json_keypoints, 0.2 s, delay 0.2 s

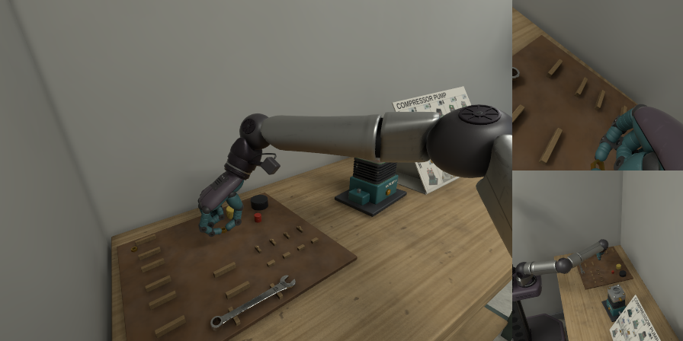R 627 95 75, 0 0 -100, 4 100 0, 2, tips 18 34 106, 18 58 108, 7 45 62, -10 42 56, -22 42 51. Base. Camera 178 225 417, 82 -41 -40, -48 -87 -9
{"arm": {"points": [626.1, 95.2, 195.2, 626.1, 83.8, 75.2, 626.9, 106.2, 75.2], "thumb": [17.7, 33.9, 106.3], "index": [18.4, 57.8, 107.7], "middle": [6.6, 44.8, 62.4], "ring": [-10.3, 42.1, 56.1], "little": [-21.9, 41.6, 50.8]}, "base": [0.0, 0.0, 0.000]}

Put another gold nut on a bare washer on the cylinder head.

{"arm": {"points": [620.3, -3.4, 224.5, 616.4, -12.3, 104.5, 623.9, 6.2, 104.5], "thumb": [18.1, 39.9, 103.7], "index": [19.4, 51.8, 104.6], "ring": [-10.6, 42.4, 56.0], "little": [-21.5, 41.6, 50.7]}, "base": [0.0, -0.1, 0.000]}
